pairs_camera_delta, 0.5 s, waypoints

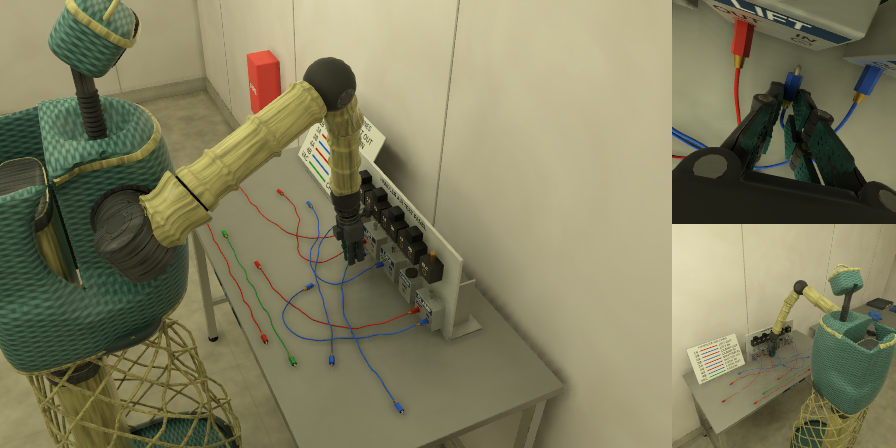R 54 95 2019, 11 75 65, 41 56 -72, 13. Base. Camera 1368, 0 -79 -61

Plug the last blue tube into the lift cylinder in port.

position x=+6 y=-6 z=+4 rotation rx=-0.2 ry=-0.1 rz=-0.7 grip=-13 | base forward=+0 left=+0 turn_left=+0.0
